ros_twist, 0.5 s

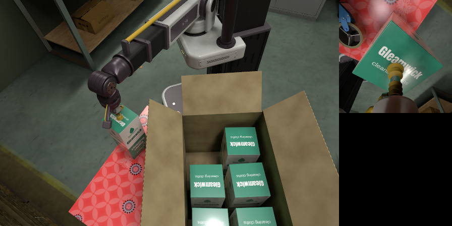R 495 458 962, 0 0 -100, 100 -2 0, 0. Camera 368 965 1662, -6 -56 -83, -96 26 -10

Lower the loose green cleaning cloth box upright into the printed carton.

twist: {linear: {x: 0.001, y: -0.001, z: -0.012}, angular: {x: 0.00, y: 0.00, z: 0.00}}
gripper: {position: 0.000}
